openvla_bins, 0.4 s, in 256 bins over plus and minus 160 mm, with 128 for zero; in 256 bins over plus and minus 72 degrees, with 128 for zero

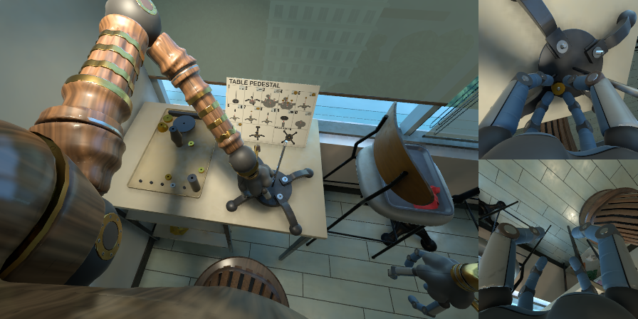R 558 393 658, 0 55 84, -95 -26 17, 80, tips 0 -50 179, 50 0 179, 0 50 179, -50 0 179. L 88 117 844, 27 42 87, 79 -61 4, 34, tips 0 27 178, 27 0 179, 0 -27 179, -28 0 179. Base. Camera 1701, 0 -55 -84

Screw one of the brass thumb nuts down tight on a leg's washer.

128 128 128 128 128 128 104 128 128 128 128 128 128 128 128 128 128 128 128 127 128 126 111 102 75 44 128 127 128 128 128 128 128 128 128 128 128 128 128 128 128
